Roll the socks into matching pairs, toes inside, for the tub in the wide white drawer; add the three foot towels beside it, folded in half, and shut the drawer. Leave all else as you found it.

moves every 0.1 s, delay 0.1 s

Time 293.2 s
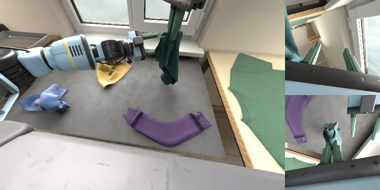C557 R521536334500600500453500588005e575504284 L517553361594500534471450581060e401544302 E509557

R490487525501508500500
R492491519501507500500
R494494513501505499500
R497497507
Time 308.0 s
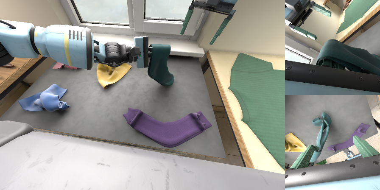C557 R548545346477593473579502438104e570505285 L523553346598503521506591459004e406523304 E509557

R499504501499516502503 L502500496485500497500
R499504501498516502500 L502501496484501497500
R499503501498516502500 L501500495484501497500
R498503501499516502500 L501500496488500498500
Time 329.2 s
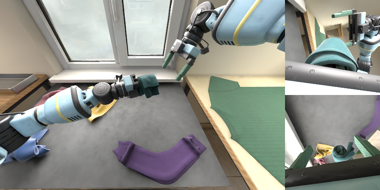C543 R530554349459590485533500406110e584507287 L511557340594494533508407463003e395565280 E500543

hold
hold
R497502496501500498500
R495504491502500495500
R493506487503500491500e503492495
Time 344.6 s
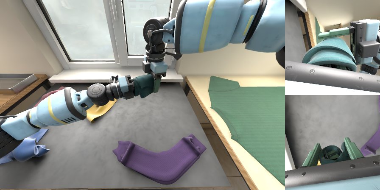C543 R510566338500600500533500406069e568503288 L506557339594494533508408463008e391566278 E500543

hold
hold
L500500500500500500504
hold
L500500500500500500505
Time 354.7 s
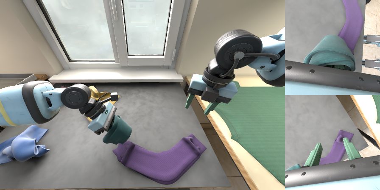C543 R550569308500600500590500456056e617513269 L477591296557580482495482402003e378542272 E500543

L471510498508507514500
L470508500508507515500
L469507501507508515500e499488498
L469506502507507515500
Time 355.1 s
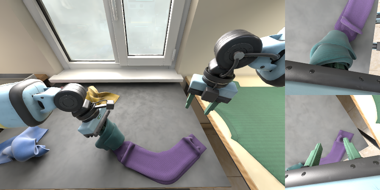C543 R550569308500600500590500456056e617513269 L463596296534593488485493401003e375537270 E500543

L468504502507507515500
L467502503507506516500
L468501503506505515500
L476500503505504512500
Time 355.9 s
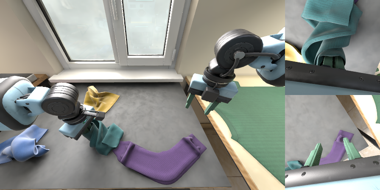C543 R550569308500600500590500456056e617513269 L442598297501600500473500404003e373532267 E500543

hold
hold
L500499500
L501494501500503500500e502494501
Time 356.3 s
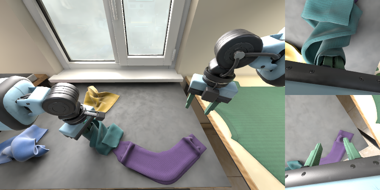C543 R550569308500600500590500456056e617513269 L442598297500600500473500404003e373532267 E500543

L501488502500506500500e501491500
L502480503501509500500
L502475504500512500500
L503471506500515500500
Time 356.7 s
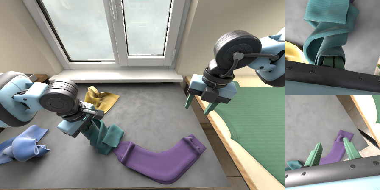C543 R550569308500600500590500456056e617513269 L443593298500600500465500406003e373530267 E500543

L503470506500516500500
L504472505500517500500
L505475505500517500500
L504479506500516500500e506489503
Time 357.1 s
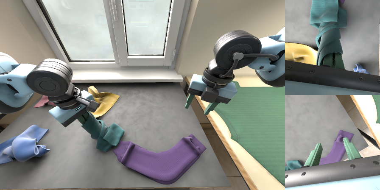C543 R550569308500600500590500456056e617513269 L445579301500600500441500419003e375524269 E500543

L504481505500516500500e506490503
L505482505500517500500e506493504
L505483505500517500500e506493504
L505485504500516500500e506494504
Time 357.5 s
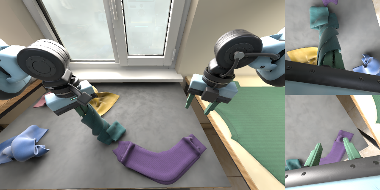C543 R550569308500600500590500456056e617513269 L446571303500600501425501434003e377521269 E500543

L506486504500516500500e506494504
L506486505500516500500
L506487504500516500500
L506487504500517500500
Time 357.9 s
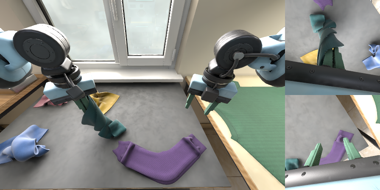C543 R550569308500600500590500456056e617513269 L449564305501600500409501458003e381518272 E500543

L506488504500517501500
L506489504500516500500
L506489504500516500500
L506489504500516500500
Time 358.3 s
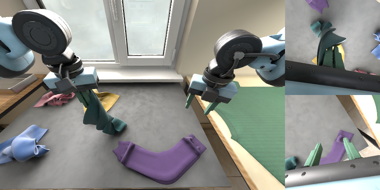C543 R550569308500600500590500456056e617513269 L452558306500600500402500482003e384516274 E500543

L507489504500517500500
L507489505500517500500e507495504
L507489505500516500500e508494504
L507489504500516500500e510494505
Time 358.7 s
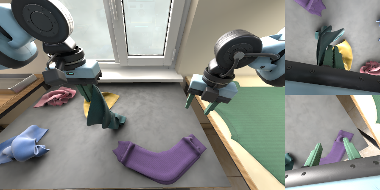C543 R550569308500600500590500456056e617513269 L455553308500600500400500508003e387514276 E500543

L507489504500517500500
L507489504500517500500
L507490505500516500500
L508489505500516500500
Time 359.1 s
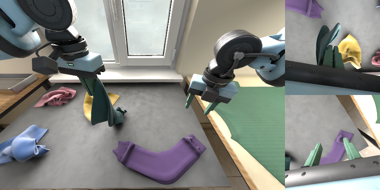C543 R550569308500600500590500456056e617513269 L458549310501600500405500533003e391513278 E500543

L508489505500516501500
L508489505500516501500
L508489505500517500500
L509489505500517500500
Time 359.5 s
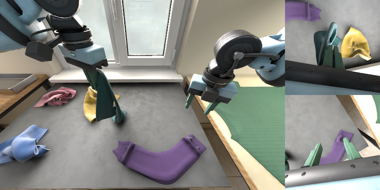C543 R550569308500600500590500456056e617513269 L461544312500600500417500555003e396512281 E500543

L509490505500516500500
L509489505501516500500e511493503
L509490506501516500500
R500500500 L509490505500517500500
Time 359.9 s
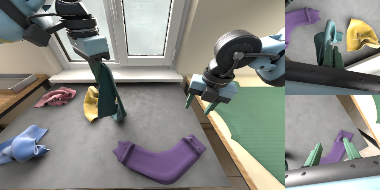C543 R550569308500600500590500456056e617513269 L465539314500600500431500572003e400510282 E500543

L509490505500517500500
L509491505500516500500e511491501
L509491505500516500500e511486499
L509491505500517500500e511490500
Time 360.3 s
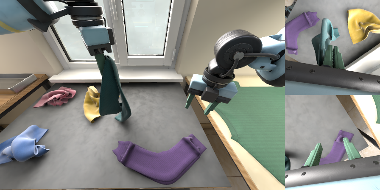C543 R550569308500600500590500456056e617513269 L469535316500600500451500587003e405508284 E500543

L509491505500517500500
L508493505500516500500
L508492504500516500500
L507493504500516500500
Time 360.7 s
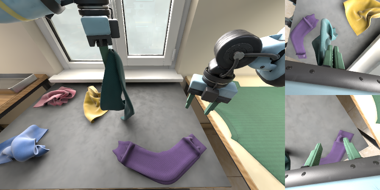C543 R550569308500600500590500456056e617513269 L473531319500600500475500597003e410505284 E500543

L507493504500516500500
L507494504500517500500
L507494504500517500500e509496501
L507495503500516500500e509491499
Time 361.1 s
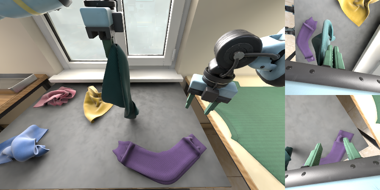C543 R550569308500600500590500456056e617513269 L476528320500600500500500600003e415505286 E500543

L507495503500516500500e508489497
L506495503500517500500e509493499
L506494504501517500500
L506494504501516500500
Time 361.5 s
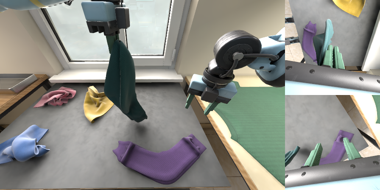C543 R550569308500600500590500456056e617513269 L479526322500600500525500597003e418502285 E500543

L506495503500516500500
L506496503500516500500
L506496503500517500500
L506496502500517501500
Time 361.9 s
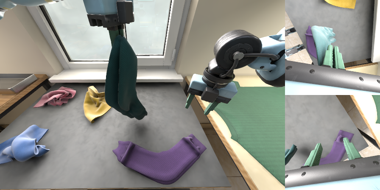C543 R550569308500600500590500456056e617513269 L482523323501600501551499586003e423502286 E500543

L505497502500516501500
L505497503500515500500
L505497503500513500500e506497499
L504498501500510500500
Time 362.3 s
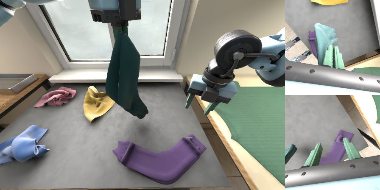C543 R550569308500600500590500456056e617513269 L484522324500600501569500573003e426502287 E500543

L502499500500507500500
L501500501500504500500
hold
hold
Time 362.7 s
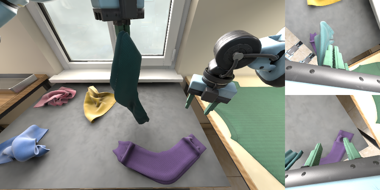C543 R550569308500600500590500456056e617513269 L485522325500600501577500564003e428501287 E500543

hold
hold
hold
hold
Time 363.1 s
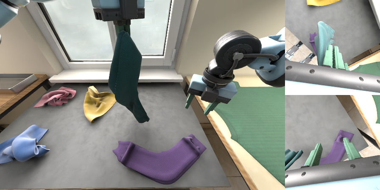C543 R550569308500600500590500456056e617513269 L485522325500600501577500564003e428501287 E500543

hold
hold
hold
hold
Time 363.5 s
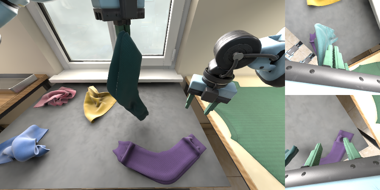C543 R550569308500600500590500456056e617513269 L485522325500600501577500564003e428501287 E500543

hold
R505500498 L510500503501499498500
R510500496 L521500506503497497500
R516500493 L533500509506495496500
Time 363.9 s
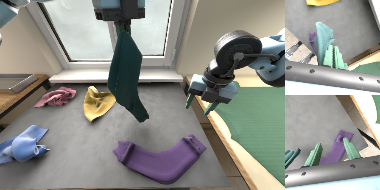C543 R551569307500600500590500456056e619514268 L488522326502600502576497565003e431501287 E500543

R519500492 L541500511508493494500
R521500491e516510485 L545501512509491492500e525497498
R522500491e517515485 L545502512510491491500
R520500492 L541501511510491491500
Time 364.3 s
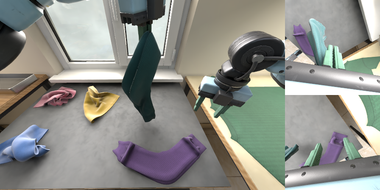C543 R560569304500600500590500456056e626518261 L506522331510598514566483573003e442500286 E500543

R517500493 L535502509510490491500
R513499494 L526503507510490491500
R509500496 L519504506511491491500
R504500498 L510506504511492492500
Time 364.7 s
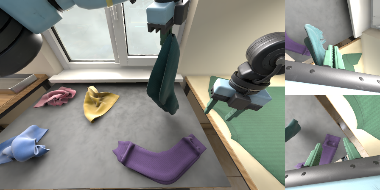C543 R566569301500600500590500456056e630520257 L519523334518594528554466577003e445501286 E500543

R502500499 L504512502511494493500
L500522500512495493500e475507505
L498533497512496493500e471510505
L497539494511497493500
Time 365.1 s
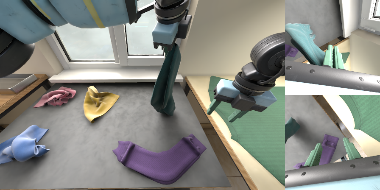C543 R568569300500600500590500456056e631520256 L521529336524585547541447575003e438503288 E500543

L497543492511497493500
L496541492510497494500
L494537492508498496500
L490534490505499497500e487514503
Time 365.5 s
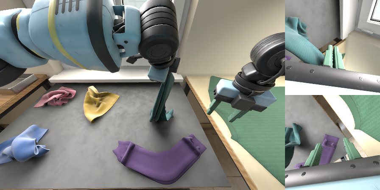C543 R567569300500600500590500456056e631520256 L520547333529573562531432566003e428511291 E500543

L486532488503500498500e484511501
L481530488e482514501
L477530489501500500500e479515500
L475530490
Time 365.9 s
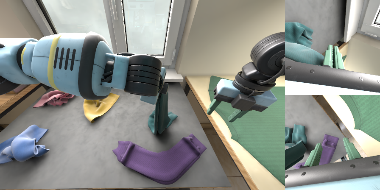C543 R567569300500600500590500456056e631520256 L514561328531568566528427562003e421517292 E500543

L474529492501500499500
L474527495
L474527498501500500500
L474526502
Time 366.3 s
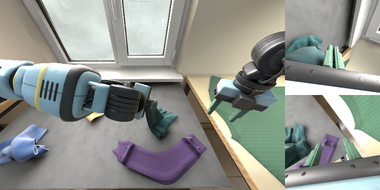C543 R567569300500600500590500456056e631520256 L503573325531567568527425561003e410524291 E500543

L473526504500500500500
L472525505e475514490
L471524507e474512488
L471523507e475512487
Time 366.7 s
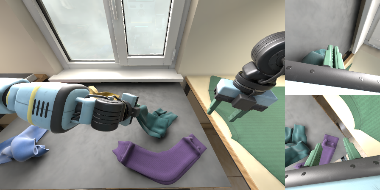C543 R567569300500600500590500456056e631520256 L489586327531566568527425560003e396533286 E500543

L471522508
L474520509
L477517511
L482513510
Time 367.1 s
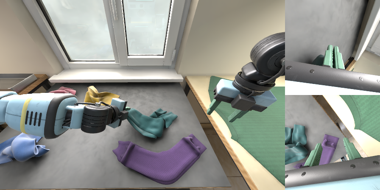C543 R567569300500600500590500456056e631520256 L478595330531566568527425560003e389537281 E500543

L487508507
L493504504
hold
L500500500
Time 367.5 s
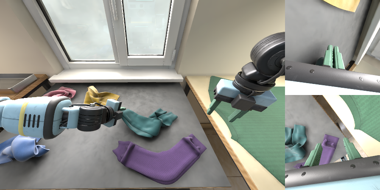C543 R567569300500600500590500456056e631520256 L472599334531566568527425560003e384539278 E500543

hold
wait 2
L496500502
L491500504500500500507
L490500505
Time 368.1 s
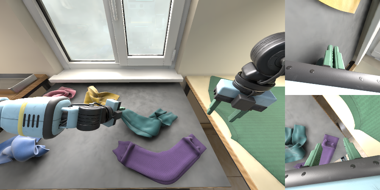C543 R567569300500600500590500456056e631520256 L470599334531566568527425560010e383539277 E500543

L492500504500500500511
L491498502
L487496501500500500504
L483492500e487491488
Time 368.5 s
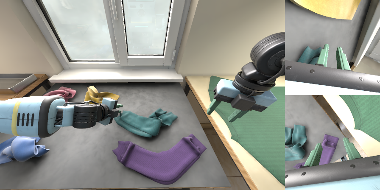C543 R567569300500600500590500456056e631520256 L467598336531566568527425560026e381539276 E500543

L481487501500500500507e485486486
L485483501
L490482501500500500505
L494480501
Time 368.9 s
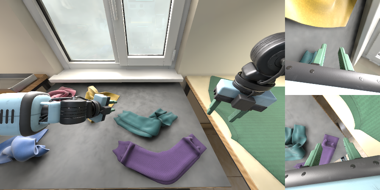C543 R567569300500600500590500456056e631520256 L459591336531566568527425560037e375533269 E500543

L496480501
L498483501
L499487500
L500492500
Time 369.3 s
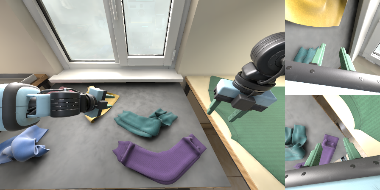C543 R567569300500600500590500456056e631520256 L458584336531566568527425560037e373530268 E500543

L500497500500500500503
hold
hold
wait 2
R496501502500500500497 L498495504505504501500
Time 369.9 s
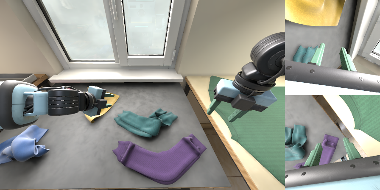C543 R567569300500600500590500456056e631520256 L458583336531566568527425560040e373529267 E500543

R492502504 L495489508511509503500
R487503505 L490482511520514508500
R484504506 L487475514527519512500
R481506508 L486474513529520515500
